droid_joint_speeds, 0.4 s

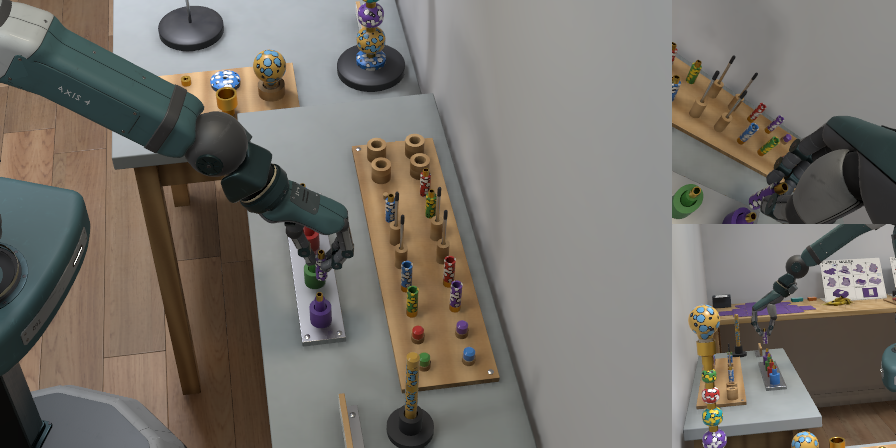R joints -9 2 121 20 0, 532 89 115, 0 0 -100, 99 15 0, 7, tips 16 36 124, 23 59 125, 7 56 125. Torso joints 491. Base. Camera 835 -831 1210, -20 65 -73, 96 27 -2

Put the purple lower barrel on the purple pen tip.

[0.03, 0.03, 0.05, -0.07, 0.02, 1.00, 0.000, 0.000, 0.000, 0.000, 0.000, 0.000, 0.000, 0.000, 0.000, 0.000, 0.000, 0.000, 0.000]
